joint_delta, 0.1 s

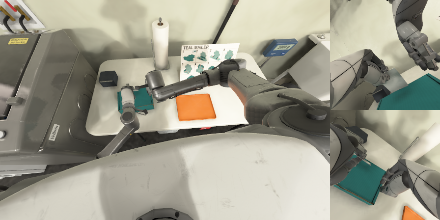R joints 55 34 -84 114 24 -79 101, 554 -11 896, -10 11 -99, 100 -1 -10, 5, tips 17 40 135, 25 62 135, 7 61 135, -11 62 132. L joints 4 20 -46 100 -69 -48 88, 581 101 920, 75 1 -67, -67 -1 -75, 0, tips 18 -46 133, 25 -57 135, 7 -59 134, -11 -54 130. Torso joints 828. Base. Head -13 64. Camera 115 -15 1505, 43 -10 -90, -23 -97 0

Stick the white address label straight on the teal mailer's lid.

R500501500502500499500500t500500500i500500500m500501500r500500500 L481504490469434506571500t499489496i498508497m500505498r500501499 T499 B500500500
